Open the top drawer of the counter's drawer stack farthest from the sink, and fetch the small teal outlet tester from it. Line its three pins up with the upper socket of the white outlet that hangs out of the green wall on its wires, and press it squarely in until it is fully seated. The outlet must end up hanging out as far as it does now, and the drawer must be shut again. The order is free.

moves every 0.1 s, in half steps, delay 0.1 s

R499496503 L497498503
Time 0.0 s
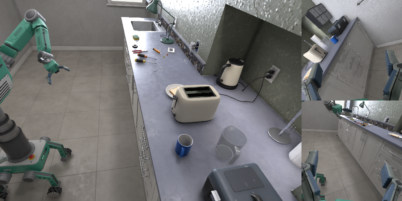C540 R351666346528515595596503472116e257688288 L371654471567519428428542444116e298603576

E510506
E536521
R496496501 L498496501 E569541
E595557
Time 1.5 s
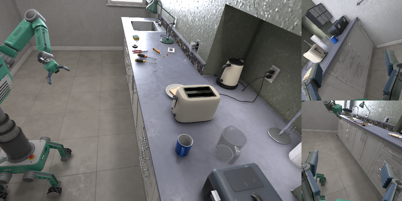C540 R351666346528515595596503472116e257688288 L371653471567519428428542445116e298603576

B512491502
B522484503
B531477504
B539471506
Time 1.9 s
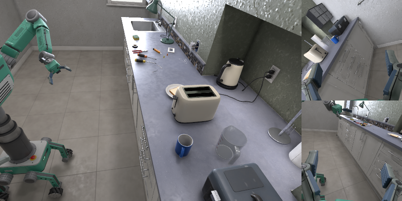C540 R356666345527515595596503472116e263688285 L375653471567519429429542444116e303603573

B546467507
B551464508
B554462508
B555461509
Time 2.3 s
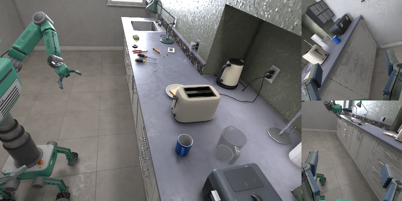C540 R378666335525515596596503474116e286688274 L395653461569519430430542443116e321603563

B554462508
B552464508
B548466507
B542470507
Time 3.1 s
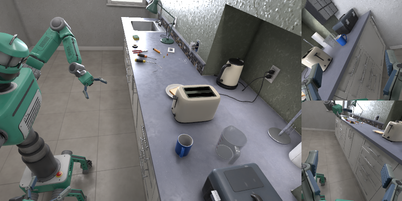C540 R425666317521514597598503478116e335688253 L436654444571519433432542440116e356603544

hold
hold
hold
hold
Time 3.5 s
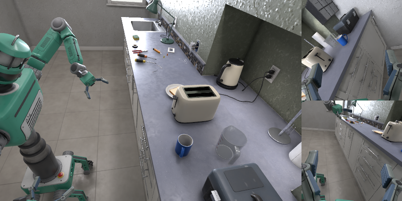C540 R426666318521515597598503478116e337688253 L437653444572519433432542440116e358604544

hold
hold
hold
hold
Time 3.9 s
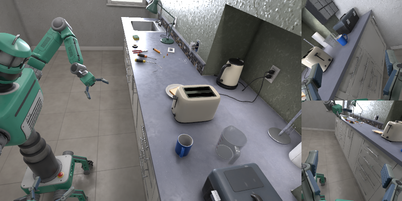C540 R427666317521515597598503478116e337688253 L438654444572519433432542440116e358603543

hold
R498494501 L498494501
R498482501e502486501 L498484501e502486499
R498466501e500468500 L498468501e502470499
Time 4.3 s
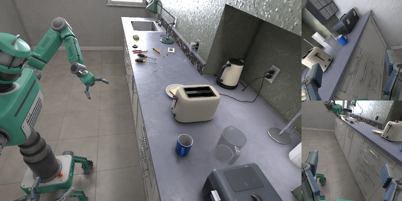C540 R427666317521515597598503478116e337688252 L438653443572519433432542440116e358603543

R497452503e502456499 L497452503e501456498
R497444503e504452499 L497444503e497452497
R498444501e502454499 L498446501e499452498
R498450501e502456499 L498452501e501454498
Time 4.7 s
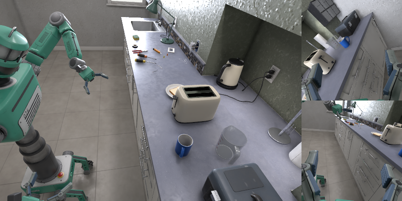C540 R427656317521515597598503478116e338680252 L438643444572519433432542440116e357595543

R498458501e500458500 L498458501e503458497
R498458501e500460500 L498458501e504460499
R498456501e500458500 L498458501e504460499
R498458501e500458500 L497460503e504460499
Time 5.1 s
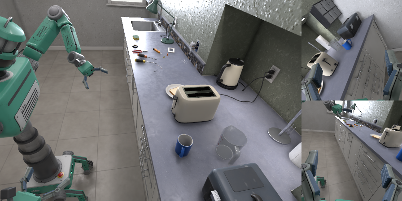C540 R427647317521515597598503478116e338671252 L438634443572519433432542440116e357586543

R497468503e498462501 L497470503e511464499
L496484501
hold
hold
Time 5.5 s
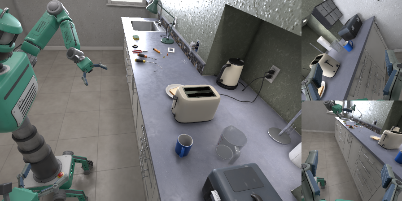C540 R427642317521515597598503478116e337664253 L438630443572519433432542440116e358579543

hold
hold
R505496510504506499500 L509506505500502492500
R515496521509514497500 L524516505499506481500
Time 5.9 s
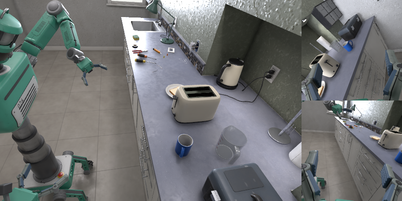C540 R427642317521514597597503478116e337664253 L438630443572519433432543440116e358579543

R530498540518526497500 L544534505500514466500
R540502554523534499500 L559544505499518454500
R545516559522538502500 L566554509500518450500e565648526
R543530559520540510483 L566558509501516448500e558638509
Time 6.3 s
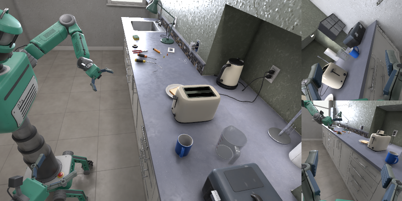C540 R434643326540501592591506460116e335667254 L448638444567501426440560446116e369599549

R539550558517538522500 L558570503501510446500
R540572560513536533460 L547588495503500447500
R538574553508532538460 L530586490503490455500
R532558545503524532469 L514574488503484468500
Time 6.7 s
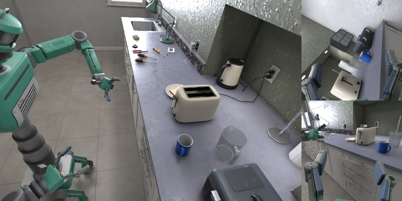C540 R443656339563502578575527439081e337661252 L460654444560479423465579451116e382624547

R523540540502516528500 L503560490502482478500
R522534540503514526500 L498556491502480480500
R526534545501516525487 L501560490502478480484e519574472
R534534554498518529500 L504568487504474480500
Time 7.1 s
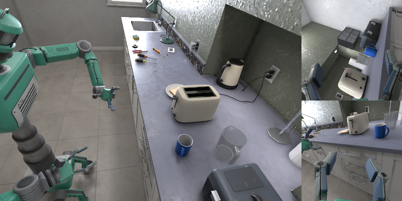C540 R450665347570514570560542432059e354641247 L462668441565469431486585449116e389638541

R539534560495520532500 L505572483503470482500
R536532567488520532500 L509570478505464485500
R530528576477522529500e649490561 L515570469509454492473
R519520583463522525500 L524562461510444501461
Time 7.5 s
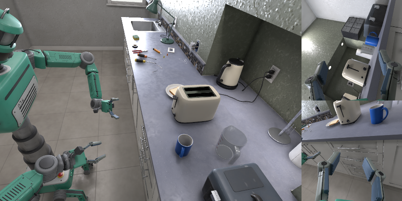C540 R458673360574534558539548422050e380635252 L464684437576462446509587451096e393655532

R506512583449520516500 L530552457512438510500
R498502577443516508500 L531544453512434514479
R494500569444514506500 L531542453512434516500
R494498557453512505500 L532540457513438520500
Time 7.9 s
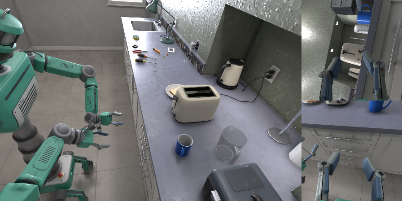C540 R460676376575558532524520405050e413628273 L471696427594471482522592467042e397671512

R494498540468508503500 L536538465512446529500
R495498524481506501500 L538534476512460537500
L543530488510478549500e505500454
R497496503 L549528502508490559500
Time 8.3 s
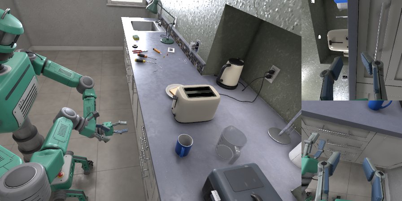C540 R459676384575564514519500402050e428620294 L479705420599493514510598482042e399679489

L552526514506498564500
L550522515506504564500
L545520516504506562500
L536516513501504552500
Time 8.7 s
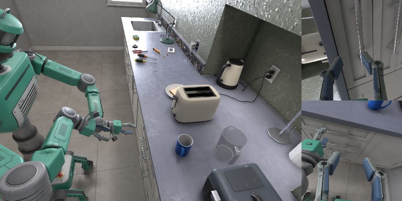C540 R459676384576564514518500402050e429620295 L490711423592536517466593488042e402674488

L525510507501502538500
L513506504501502523500
hold
L499496504
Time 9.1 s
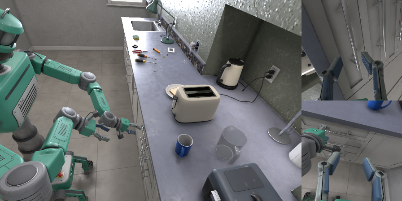C540 R459676383576564514519500402050e429620295 L496714424581557516444582489042e405668485

hold
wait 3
R495494503 L497494503
hold
R497494503
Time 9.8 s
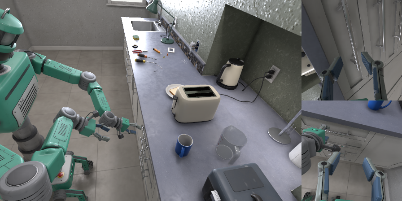C540 R459676384576564514519500402050e429620295 L496713424581557516444582489042e405667486

hold
hold
L503504503500500500497
L513514506499500502495
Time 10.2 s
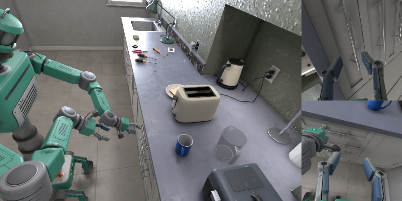C540 R459676384576564514519500402050e429619295 L496713424581557516444582489042e405667486

L527528508
L538536507498498499500
L539536510
L533530508
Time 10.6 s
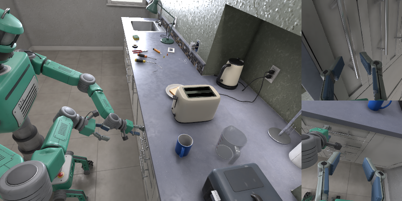C540 R459676384576564514519500402050e429619295 L503720426580558516444582488037e405668481

L523520507500500500500
L515510506
L505502504
hold
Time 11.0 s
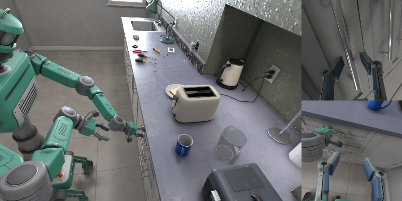C540 R459676384576564514519500402050e429619296 L508725427580558516443582488037e405669474

hold
L498496501500500500463
hold
hold
hold
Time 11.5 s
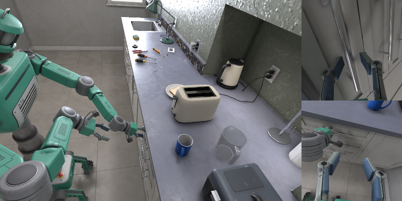C540 R459676384576564514519500402050e429619296 L508725427580558516443582488037e405669474

hold
L495498503
hold
L491498502e494510498
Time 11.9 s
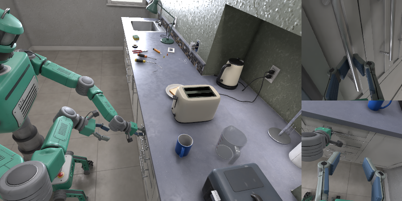C540 R459676384576564514519500402050e429619296 L508725427580558516443582489004e405669474

L484498499
L468498497
L450498493
L426498488
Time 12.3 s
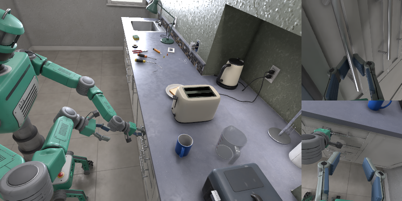C540 R459676384575564514519500402050e429619296 L505725426580557516444582489004e404671476

L413498484
L403496482
L395496481e485526531
L391496480e482528524
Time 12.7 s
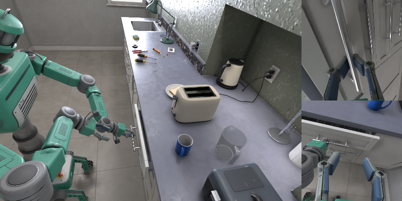C540 R459676384575564514519500402050e429619296 L487725423580558516444582489004e403674485

L391496480499500502500e485524516
L391496480498500506500e486522511
L390496478498500508500e486524506
L388496477498500508500
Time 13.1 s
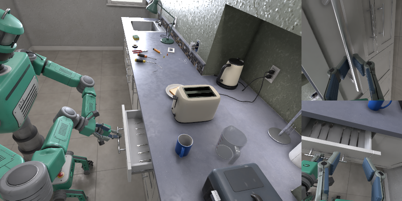C540 R459676384575564514519500402050e429619296 L465725418579560516442580489004e399679490

L388496477498500508500
L388496477497500510500
L390496478497500510500e481528486
L388496477497500510500e479532481
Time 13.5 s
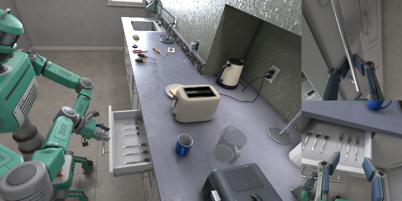C540 R459676384575564514519500402050e429619296 L443725414575564515437577488003e397683490

L388494477495500509500e480532477
L387494474495500509500e479532473
L390494476495500509500
L393494474495500509500e508494461
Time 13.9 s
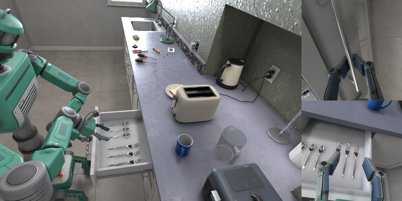C540 R459676384575564514519500402050e429620295 L420725409571569515432572487003e392690486

L397492474496500507500e559422442
L407492476496500507500e572392427
L416492479498500508500e551406426
L432492482e526440441
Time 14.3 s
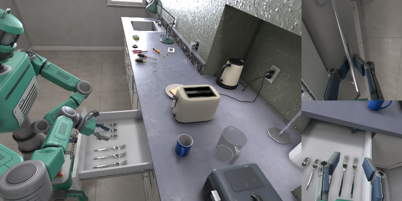C540 R459676384576564514519500402050e428619295 L401725406567573514429568485003e400679475

L450492485497502503500e513464458
L472492489e507480477
hold
hold
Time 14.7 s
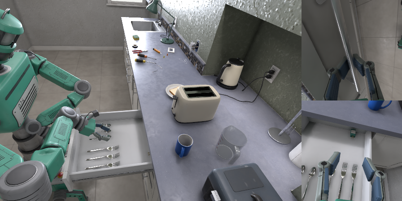C540 R459676384575564514519500402050e428620295 L393725404565574514427567486003e403671466

R510506503501498498500
R528516504502498494500 L495492494498500499500
R555532506502498488500
R576544510503496482500
